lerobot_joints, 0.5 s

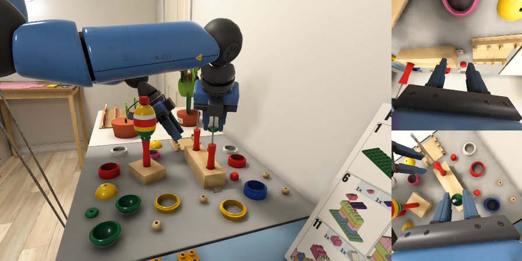R joints -7 13 85 28 -82 120, 561 -52 167, 20 49 -85, 92 -39 0, 26. L joints -8 -6 90 9 -50 -16, 511 123 80, 54 -21 -82, 36 93 0, 43. Torso joints 830. Base. Camera 347 -536 339, 31 89 -34, 95 -31 4
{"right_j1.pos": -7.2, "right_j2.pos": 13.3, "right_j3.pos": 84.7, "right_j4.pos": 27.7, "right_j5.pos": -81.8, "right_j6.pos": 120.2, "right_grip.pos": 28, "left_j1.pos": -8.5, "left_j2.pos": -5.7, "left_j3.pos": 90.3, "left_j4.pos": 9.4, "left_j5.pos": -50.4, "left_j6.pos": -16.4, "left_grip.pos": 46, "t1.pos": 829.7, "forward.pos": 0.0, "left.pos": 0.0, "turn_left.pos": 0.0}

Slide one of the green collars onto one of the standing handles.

{"right_j1.pos": -7.1, "right_j2.pos": 13.4, "right_j3.pos": 77.5, "right_j4.pos": 28.4, "right_j5.pos": -75.5, "right_j6.pos": 116.8, "right_grip.pos": 41, "left_j1.pos": -8.5, "left_j2.pos": -5.7, "left_j3.pos": 90.3, "left_j4.pos": 9.5, "left_j5.pos": -50.4, "left_j6.pos": -16.4, "left_grip.pos": 46, "t1.pos": 829.8, "forward.pos": 0.0, "left.pos": 0.0, "turn_left.pos": 0.0}
